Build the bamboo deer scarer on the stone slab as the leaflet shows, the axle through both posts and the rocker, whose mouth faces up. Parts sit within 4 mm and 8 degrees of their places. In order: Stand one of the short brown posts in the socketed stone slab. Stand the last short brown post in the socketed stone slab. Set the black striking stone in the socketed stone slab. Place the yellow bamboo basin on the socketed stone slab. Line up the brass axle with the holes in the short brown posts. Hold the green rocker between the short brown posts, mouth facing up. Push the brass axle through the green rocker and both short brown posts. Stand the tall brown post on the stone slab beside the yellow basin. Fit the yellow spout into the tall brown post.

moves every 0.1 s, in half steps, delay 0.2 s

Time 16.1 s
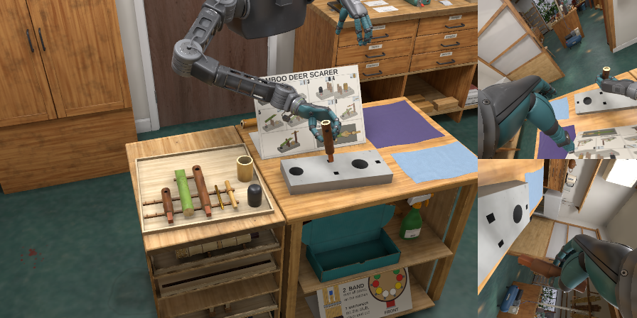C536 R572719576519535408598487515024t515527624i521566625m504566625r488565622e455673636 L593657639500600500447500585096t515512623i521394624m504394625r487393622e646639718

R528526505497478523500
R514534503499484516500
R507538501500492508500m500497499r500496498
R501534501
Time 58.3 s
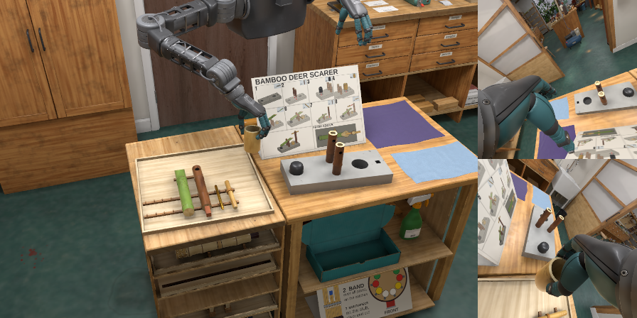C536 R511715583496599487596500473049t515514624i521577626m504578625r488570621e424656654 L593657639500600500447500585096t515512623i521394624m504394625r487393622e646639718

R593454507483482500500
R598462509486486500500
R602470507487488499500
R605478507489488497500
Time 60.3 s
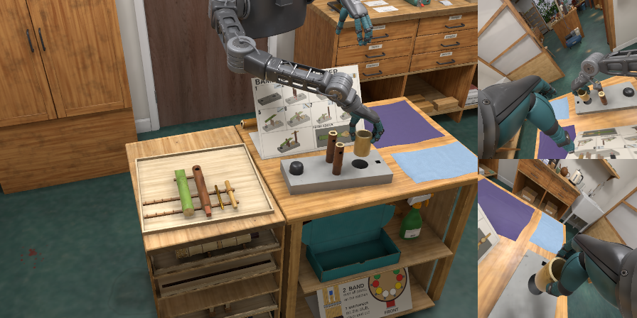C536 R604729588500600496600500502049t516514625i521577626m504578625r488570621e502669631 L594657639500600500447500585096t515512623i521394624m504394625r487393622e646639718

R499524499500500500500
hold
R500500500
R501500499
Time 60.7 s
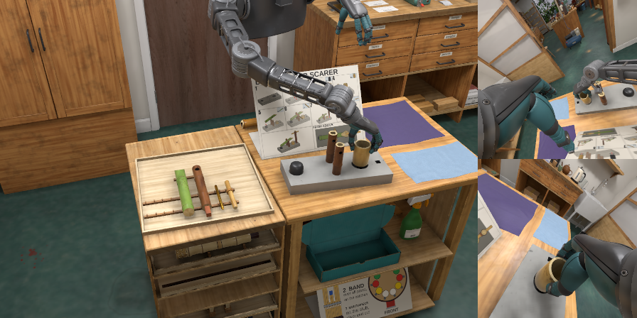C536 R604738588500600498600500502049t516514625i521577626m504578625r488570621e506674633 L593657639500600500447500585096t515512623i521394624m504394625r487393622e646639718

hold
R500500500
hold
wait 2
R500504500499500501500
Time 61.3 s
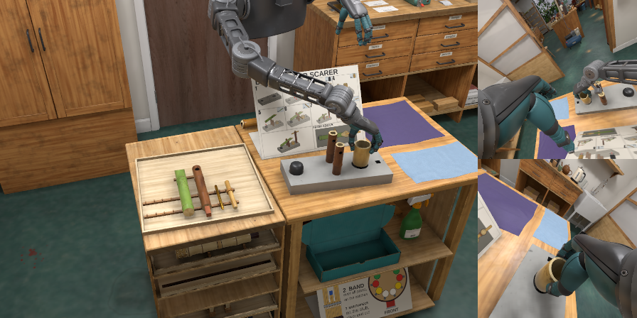C536 R604738588500600498600500502049t516514625i521577626m504578625r488570621e506674633 L593657639500600500447500585096t515512623i521394624m504394625r487393622e646639718

R500506500
R500508500
R500510500
R500512500
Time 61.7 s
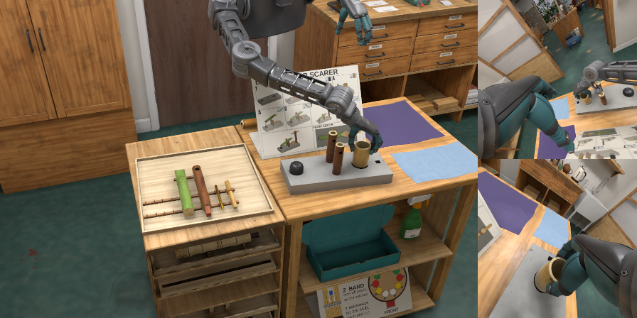C536 R604739588499600497600501502049t516514625i521577626m504578625r488570621e506674633 L594657639500600500447500585096t515512623i521394624m504394625r487393622e646639718

R500510500
R499510499
R501510499
R500510500
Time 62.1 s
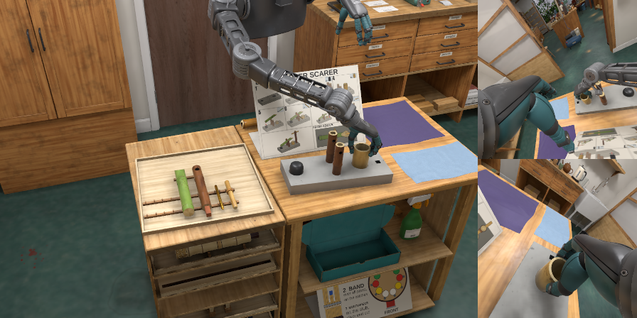C536 R604741588499600497600501502049t516514625i521577626m504578625r488570621e507675634 L594657639500600500447500585096t515512623i521394624m504394625r487393622e646639718

R501510501e504496501
R500510500
R501510499
R500512500
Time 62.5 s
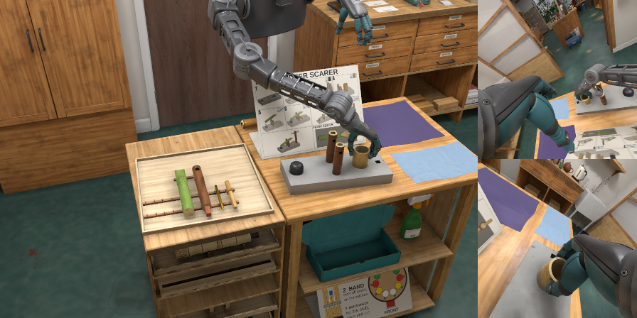C536 R604743588499600497600501502049t516514625i521577626m504578625r488570621e507676634 L593657639500600500447500585096t515512623i521394624m504394625r487393622e646639718

R499510501
R500510500
R499510499
R500510500
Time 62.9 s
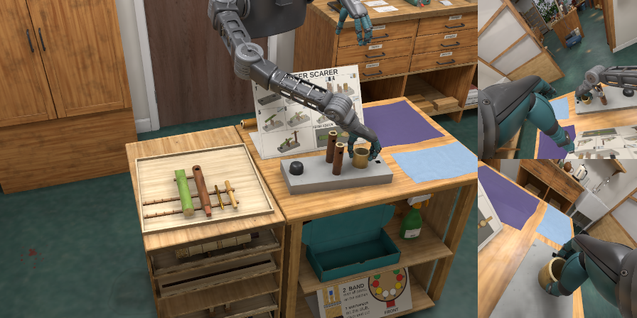C536 R604745588499600497600501502049t516514625i521577626m504578625r488570621e508677635 L593657639500600500447500585096t515512623i521394624m504394625r487393622e646639718

R500510500
R500510500
R500508500
hold
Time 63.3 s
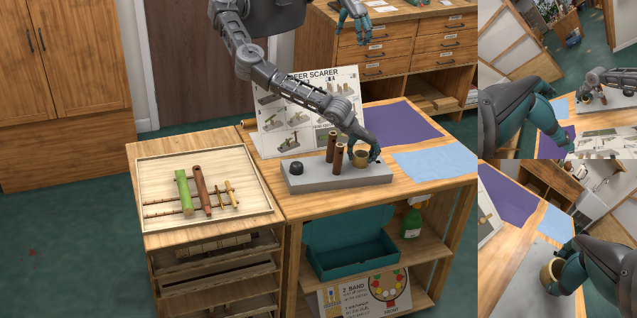C536 R604748588499600497600501502049t516514625i521577626m504578625r488570621e509678635 L593657639500600500447500585096t515512623i521394624m504394625r487393622e646639718

hold
R500502500t501514498i499491499m500496499
Rt500505500i500497500m500498500
Rt500499500i500501500m500501500r500501500
Rt500497500i500503500m500503500r500504500
Rt500495500i500505500m500505500r500506500
Rt500491500i500511500m500510500r500515501
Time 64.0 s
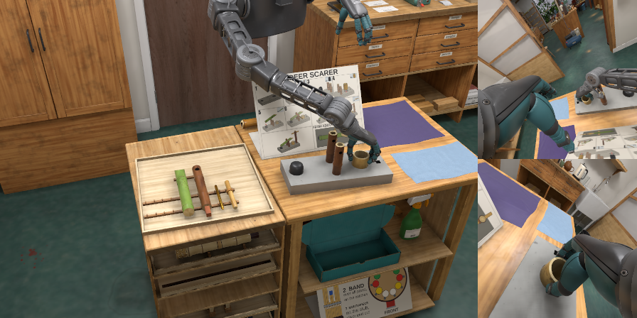C536 R604748588499600497600501502051t515513625i521578626m504578625r488570621e509678636 L593657639500600500447500585096t515512623i521394624m504394625r487393622e646639718

Rt500494500i500508500m500508500r500515500
hold
R500496500
R500478500
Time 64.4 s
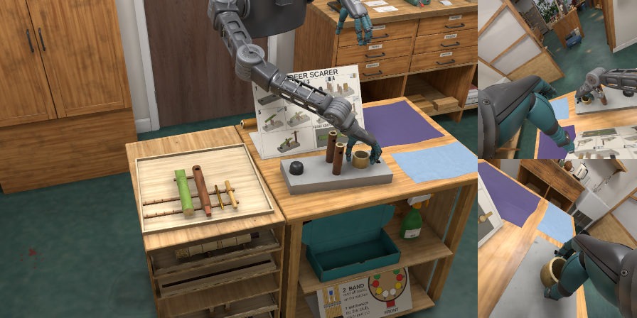C536 R604749588499600497600501502068t515505625i521588626m503587625r488584622e509678636 L593657639500600500447500585096t515512623i521394624m504394625r487393622e646639718

R500458500t500501500r500501500
R500436500
R500422500
R500412500
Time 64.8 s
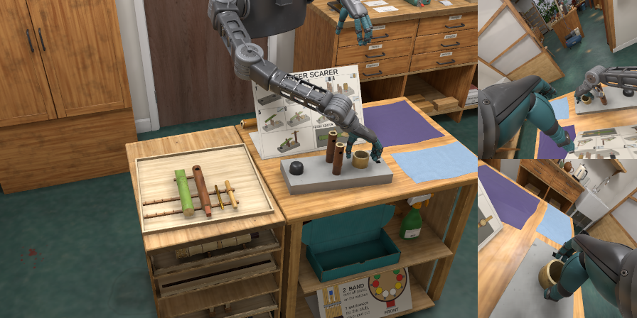C536 R604744588499600497600501502069t515505625i521588626m503589625r488588621e508676635 L593657639500600500447500585096t515512623i521394624m504394625r487393622e646639718

R501410499e486450486
R501414501e493456487
R500426500e494464492
R500444500
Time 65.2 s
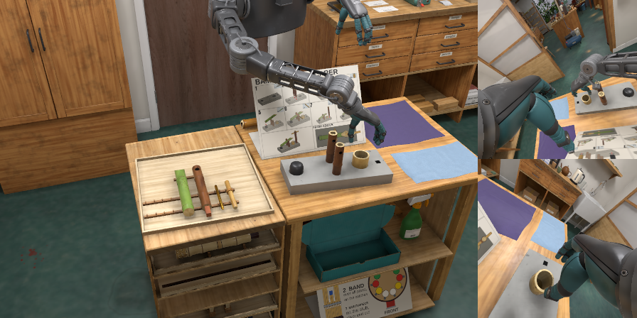C536 R604727588500600497600500502068t515505625i521588626m503589625r488589621e504668631 L593658639500600500447500585096t515512623i521394624m504394625r487393622e646639718

R500460500
R500478500
hold
hold
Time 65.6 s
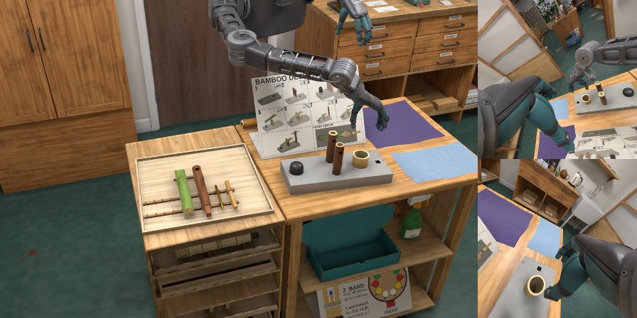C536 R604714588500600497600500502068t515505625i521588626m503589625r488589621e503662630 L594657639500600500447500585096t515512623i521394624m504394625r487393622e646639718

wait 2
Li501500500r500508501
Li502500500m501500500r500538496
Li502500500m502500500r502563471
Lr502553450
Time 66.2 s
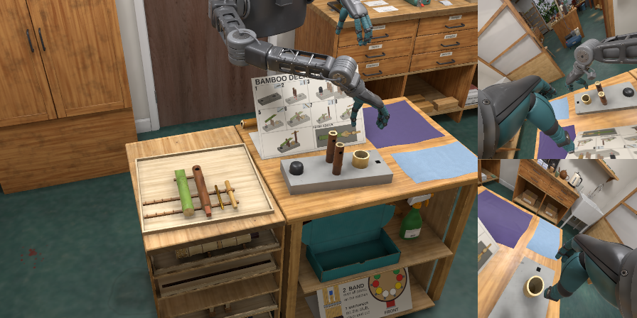C536 R604713588500600497600500502068t515505625i521588626m503589625r488589621e503662630 L593657639500600500447500585096t515512623i521394624m504394625r488395622e646639718

Lr503527454
Lr501504473
Lr500500491
Lr500499496
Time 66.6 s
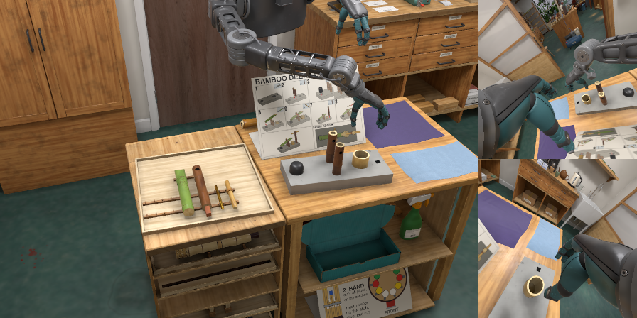C536 R604713588500600497600500502068t515505625i521588626m503589625r488589621e503662630 L593657639500600500447500585096t515512623i523394624m506394625r490460576e646639718

B499499498
B498494491
B496487480
B494479469
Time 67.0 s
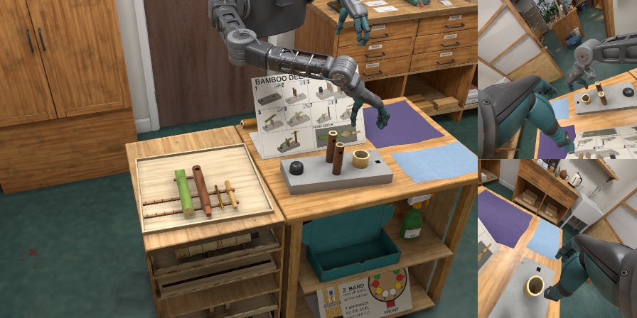C536 R604713588500600497600500502068t515505625i521588626m503589625r488589621e502662630 L593657639500600500448500585096t515512623i523394624m506394625r490460567e646639718

B493471459
B492464450
B492458442
B493452435
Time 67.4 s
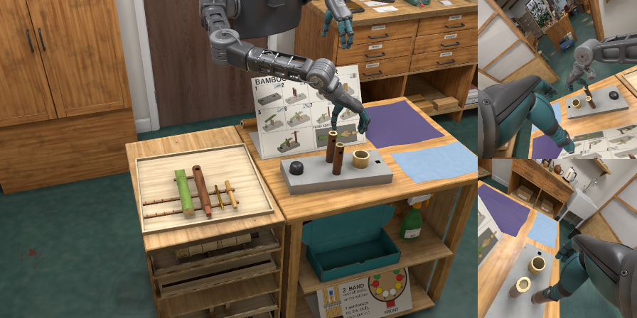C536 R583713580499600497600500493068t515505625i521588626m503589625r488589621e485662631 L576657632500600500455500589096t515512623i523394624m506394625r490460566e635639706

B494447429
B496442424
B499439420
B503437418
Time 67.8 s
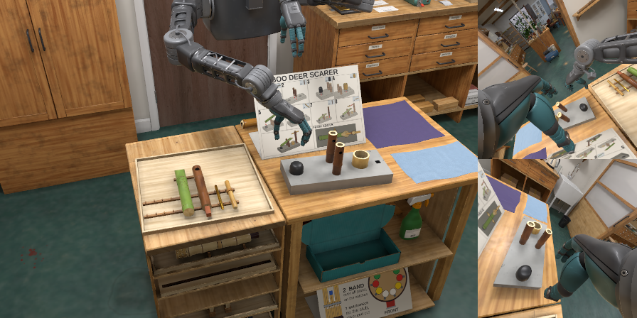C536 R531713566499600497597500475068t515505625i521588626m503589625r488589621e444662634 L534657619500600500472500596096t515512623i523394624m506394625r490460566e606639680

B507437418
B511439419
B514442421
B516445424
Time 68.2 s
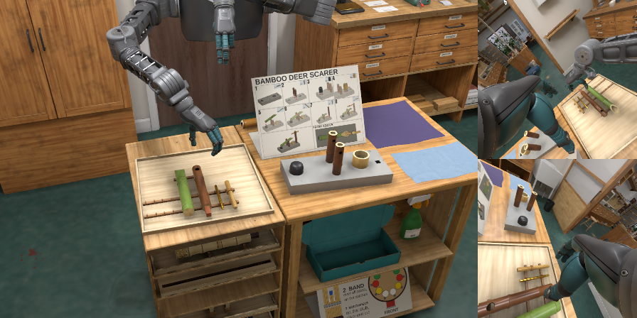C536 R463713558498600497588500453068t515505625i521588626m503589625r488589621e395662645 L479657608500600500496500600096t515512623i523394624m506394625r490460566e563639651

B518450429
B519457436
B518463443
B517470452
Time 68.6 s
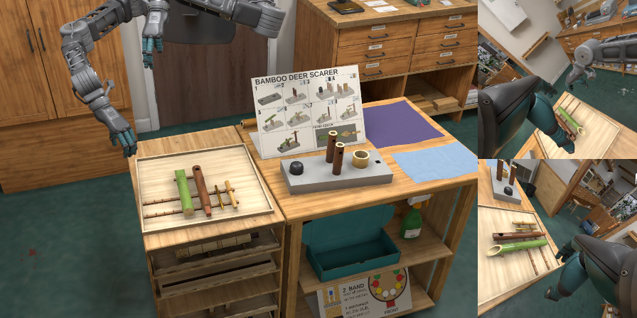C536 R400713559498600498575500434068t515505625i521588626m503589625r488589621e353662659 L426657605500600500518500598096t515512623i523394624m506394625r490460566e518639628

B515477461
B511483471
B507489481
B503495491
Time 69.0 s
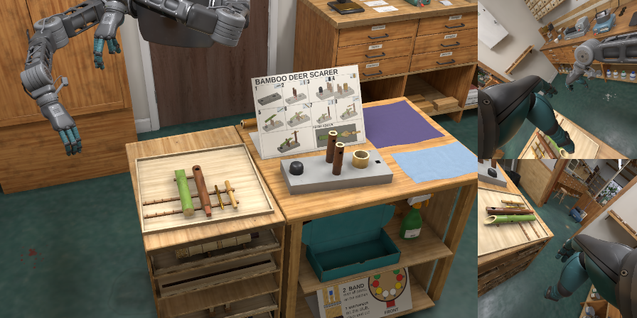C536 R361713565498600498565500424068t515505625i521588626m503589625r488589621e330662670 L394657606500600500532500595096t515512623i523394624m506394625r490460566e489639615

hold
hold
hold
hold
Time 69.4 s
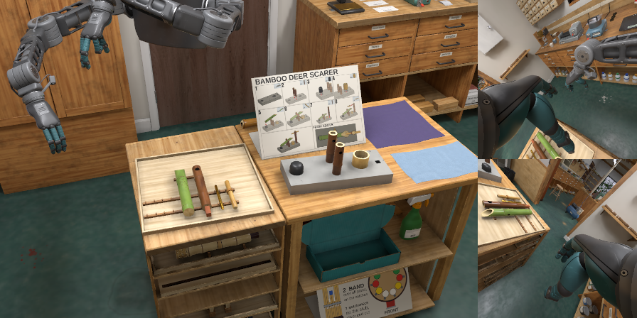C536 R352713567498600498562500422068t515505625i521588626m503589625r488589621e325662674 L387657607500600500536500593096t515512623i523394624m506394625r490460566e481639613

L510504496499508501500t500496501i501506501m500505500
L524510487497514503500t500488501i501515501m500512500
L544524478497518503500i500514501m500512500
L556540471497520503500t500487500i500511500m500512500
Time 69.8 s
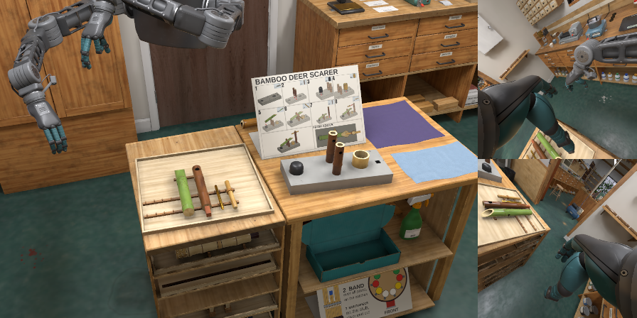C536 R353713567497600499562500422068t515505625i521588626m503589625r488589621e325662673 L388658607499600500537501593096t515511623i523396625m506395625r490460566e483639613

L565552465497522503500t500488500i500511500m500512500
L569558464499520504500t500487500i500511500m500512500
L570560462499518504500t500487500i500511500m500512500
L570560462497518503500t500489500i500512500m500512500e601536523
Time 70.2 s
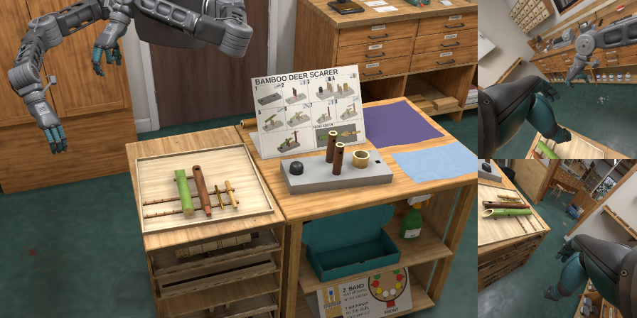C536 R353713567498600499562500422068t515505625i521588626m503589625r488589621e325662673 L398665601497600497550504586068t515495624i524414626m506411625r490460566e499647611

L567560462497518503500t500490500i500512500m500512500
L567562462497518503500t500491500i500513500m500512500
L567564465497518503500t500491500i500506500m500512500
L567560465497516503500t500490500i500506500m500505500
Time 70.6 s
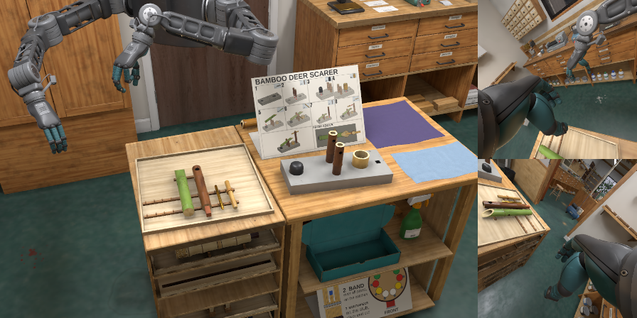C536 R353713567498600498562500422068t515505625i521588626m503589625r488589621e325661673 L413677593493600496561507579038t515481624i524429626m506427625r490460566e520656616

L566560464499516504500t500501500i500502500m500501500
L567562462499516504500t501490497i499508498m500506498r500500499
L567564462497516503500t500497500i500501500m500502500r500500499
L567564465499516501500t501489497i499505498m500505498r500500499
